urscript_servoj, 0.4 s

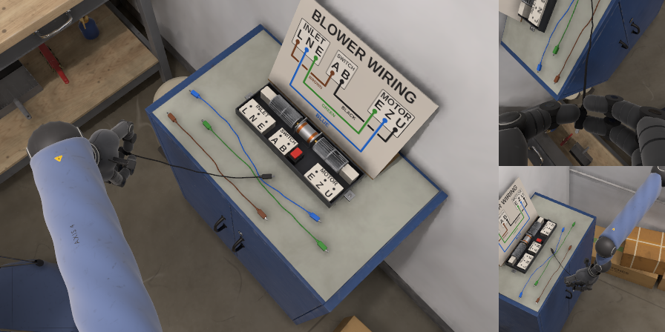R joints 96 57 -113 129 -57 -31 -47, 680 -250 174, 44 12 -89, -83 -33 -46, 3, tips 0 -14 158, 15 11 159, -15 13 160. Torso joints 900. Base. Camera 536 -735 1184, 28 23 -93, 64 -77 0
servoj([1.6760, 0.9895, -1.9709, 2.2529, -0.9868, -0.5375, -0.8129])
rq_move(249)
set_thumb([0.000, -0.014, 0.158])
set_index([0.015, 0.011, 0.159])
set_middle([-0.015, 0.013, 0.160])
set_torso([0.900])
set_base([0.000, 0.000, 0.0000])

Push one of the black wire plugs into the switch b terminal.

servoj([1.6750, 0.9883, -1.9704, 2.2495, -0.9857, -0.5363, -0.8150])
rq_move(255)
set_thumb([0.000, -0.006, 0.153])
set_index([0.015, 0.004, 0.156])
set_middle([-0.015, 0.004, 0.156])
set_base([0.000, 0.000, 0.0001])
